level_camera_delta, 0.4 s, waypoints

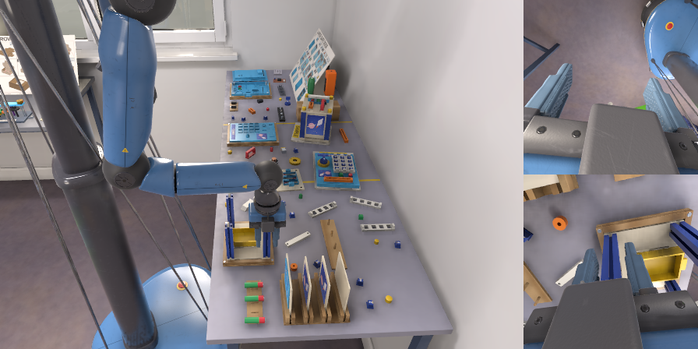R 13 770 720, 0 100 0, -100 0 -5, 36. L -499 627 1341, 0 100 0, 42 0 -91, 94. Base. Camera 846, 0 60 80, 100 0 0

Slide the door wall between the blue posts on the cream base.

R500445500500500500500 L500500500 B500500500
